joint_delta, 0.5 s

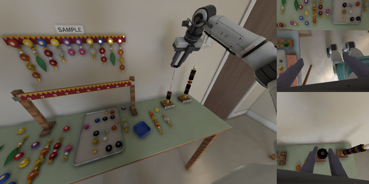R joints 115 63 -86 75 -101 92 -151, 577 -507 339, 47 -17 -87, -34 -94 0, 35. L joints 1 128 44 116 -35 103 -131, 260 267 378, 0 0 -100, 0 -100 0, 128. Torso joints 307. Head -26 33. Camera 150 -38 515, 75 -36 -55, -43 -90 0

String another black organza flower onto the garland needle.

R482516497527496481514497 E501500
